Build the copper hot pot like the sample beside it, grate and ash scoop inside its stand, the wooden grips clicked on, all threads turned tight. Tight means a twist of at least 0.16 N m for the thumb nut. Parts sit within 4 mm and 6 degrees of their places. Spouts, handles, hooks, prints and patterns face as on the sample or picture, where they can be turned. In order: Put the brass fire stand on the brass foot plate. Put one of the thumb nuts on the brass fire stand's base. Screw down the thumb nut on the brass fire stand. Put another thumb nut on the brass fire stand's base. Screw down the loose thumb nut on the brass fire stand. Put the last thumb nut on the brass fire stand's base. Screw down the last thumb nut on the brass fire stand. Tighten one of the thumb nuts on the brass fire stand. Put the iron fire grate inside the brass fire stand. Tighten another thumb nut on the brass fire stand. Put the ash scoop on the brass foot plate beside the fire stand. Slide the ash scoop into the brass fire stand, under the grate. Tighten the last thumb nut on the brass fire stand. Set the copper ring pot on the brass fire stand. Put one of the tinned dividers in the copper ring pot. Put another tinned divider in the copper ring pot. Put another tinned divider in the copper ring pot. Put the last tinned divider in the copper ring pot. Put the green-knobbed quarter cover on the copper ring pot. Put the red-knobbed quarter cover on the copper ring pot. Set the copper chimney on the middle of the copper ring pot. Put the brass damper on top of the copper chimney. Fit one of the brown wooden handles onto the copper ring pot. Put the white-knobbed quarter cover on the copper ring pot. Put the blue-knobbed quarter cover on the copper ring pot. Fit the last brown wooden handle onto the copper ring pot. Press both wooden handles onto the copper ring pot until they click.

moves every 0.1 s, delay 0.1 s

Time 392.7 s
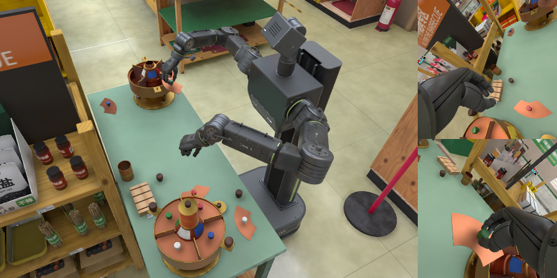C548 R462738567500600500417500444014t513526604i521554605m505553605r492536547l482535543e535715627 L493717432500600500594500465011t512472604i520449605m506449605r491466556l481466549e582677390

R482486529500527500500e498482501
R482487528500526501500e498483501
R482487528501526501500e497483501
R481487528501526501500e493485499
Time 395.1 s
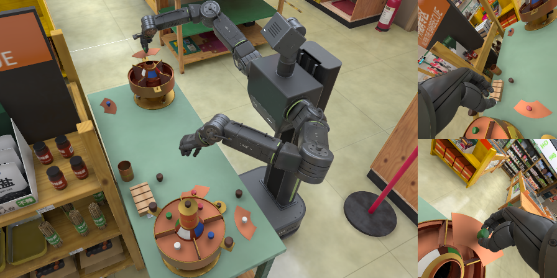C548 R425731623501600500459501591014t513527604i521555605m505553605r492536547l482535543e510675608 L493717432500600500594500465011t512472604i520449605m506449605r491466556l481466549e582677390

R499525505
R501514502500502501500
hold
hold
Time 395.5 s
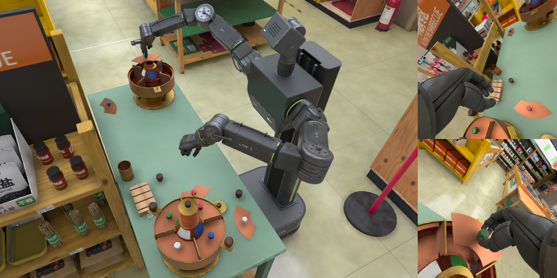C548 R424740626500600500466500594014t513527604i521555605m505553605r492536547l482535543e506677606 L493717432500600500594500465011t512472604i520449605m506449605r491466556l481466549e582677390

hold
R502499500
hold
R502500500
R503502500498499500500t500509497i498494498m500497499
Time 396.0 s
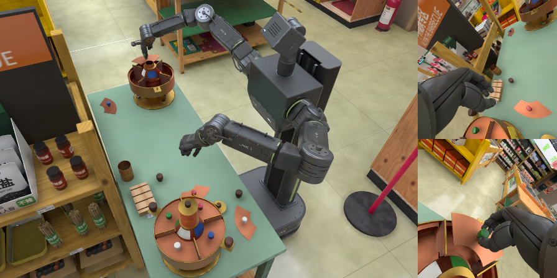C548 R424741626500600500466500594014t513527604i521555605m505553605r492536547l482535543e506677606 L493717432500600500594500465011t512472604i520449605m506449605r491466556l481466549e582677390

R503504499497499500500
R503505499496499500500
R503505499496499501500
R503505499496499501500
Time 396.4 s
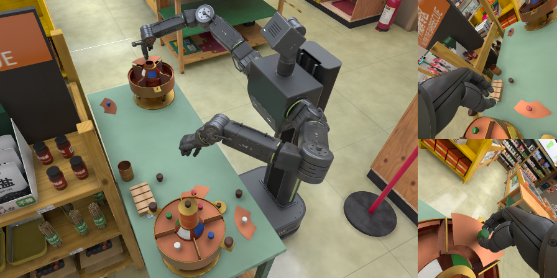C548 R424743626500600497466503594015t513526604i520554605m505553605r492536547l482535543e506678607 L493717432500600500594500465011t512472604i520449605m506449605r491466556l481466549e582677390

R503506499495499501500
R503506499495499500500
R503505498495500499500
R503505497495500498500
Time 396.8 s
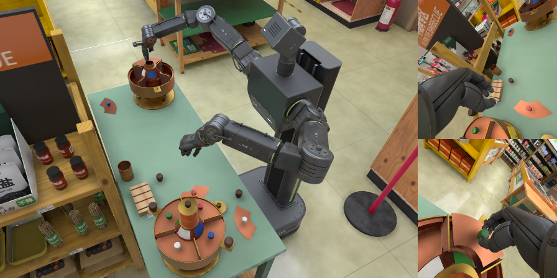C548 R424745625500600492465508593015t513526604i520554605m505553605r492536547l482535543e507680608 L493717432500600500594500465011t512472604i520449605m506449605r491466556l481466549e582677390

R503504496495500498500
R503505497496500499500
R503505498497500499500
R503506499
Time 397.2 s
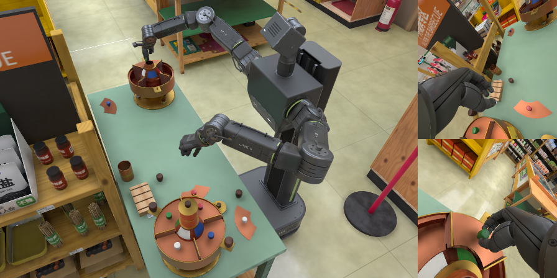C548 R425747624502599486465513593015t513526604i520554605m505553605r492536547l482535543e507681609 L493717432500600500594500465011t512472604i520449605m506449605r491466556l481466549e582677390

R502506499
R501505500501500500500
R501503501502500501500
R501502500505500502500
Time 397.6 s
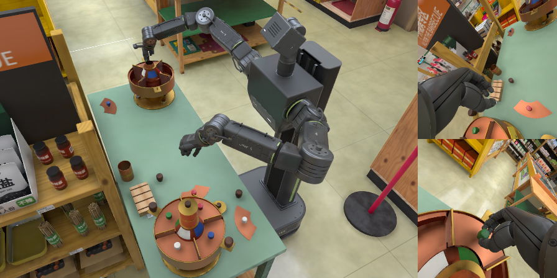C548 R425750624502599486465514593015t513526604i520554605m505553605r492536547l482535543e507683609 L493717432500600500594500465011t512472604i520449605m506449605r491466556l481466549e582677390

R503503498508500503500
R504504496511500504500
R504504495511500505500
R503502496508500504500
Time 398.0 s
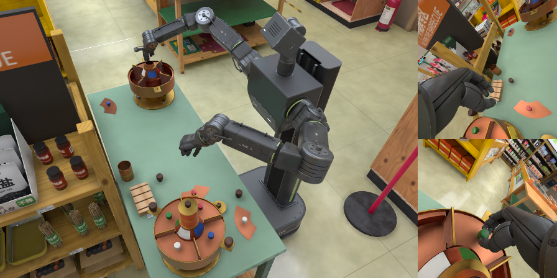C548 R425751624499600495465505593015t513526604i520554605m505553605r492536547l482535543e507682608 L493717432500600500594500465011t512472604i520449605m506449605r491466556l481466549e582677390

hold
hold
hold
hold
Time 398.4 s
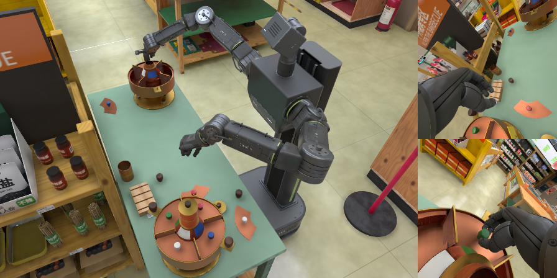C548 R425752623497600500465499594015t513526604i520554605m505553605r492536547l482535543e506680608 L493717432500600500594500465011t512472604i520449605m506449605r491466556l481466549e582677390

Rt501506499i500496499m500498500
Rt500502500i500499500m500499500
Rt500499500i500501500m500501500
Rt500499500i500502500m500502500
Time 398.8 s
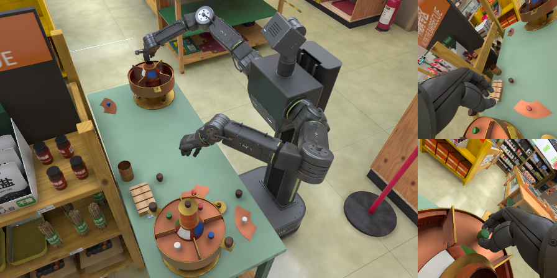C548 R425751623497600500465499594016t513525604i520555605m505553605r492536547l482535543e506680608 L493717432500600500594500465011t512472604i520449605m506449605r491466556l481466549e582677390

Rt500498500i500502500m500502500
Rt500498500i500502500m500503500
Rt500497500i500503500m500503500
Rt500496500i500502500m500504500r500499503l500499502
Rl500499504
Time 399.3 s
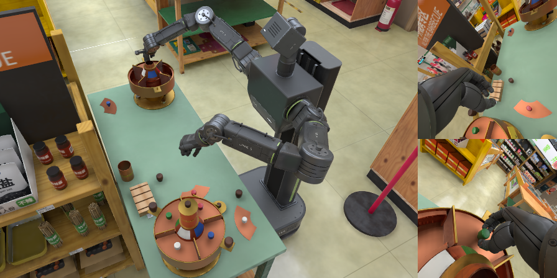C548 R425752623497600500465499594022t512523604i520558605m505557605r492536547l482535543e506680608 L493717432500600500594500465011t512472604i520449605m506449605r491466556l481466549e582677390

Rr500498504l501498504
Rt500499500r500499504l500500501
Rt500499500r500499504l501499502
Rr500500503
